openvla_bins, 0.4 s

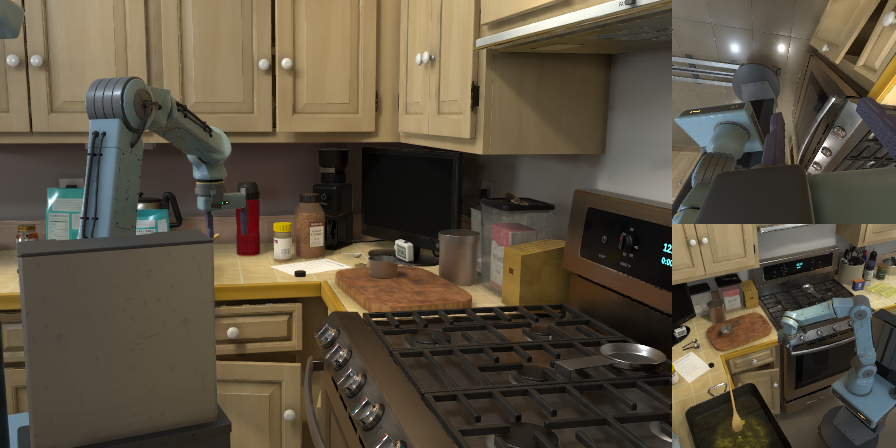R -285 20 1590, 2 98 17, 86 -10 50, 72. Base. Camera 1390, 0 -99 -16

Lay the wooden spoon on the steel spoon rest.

121 124 179 137 77 109 255 128 128 128
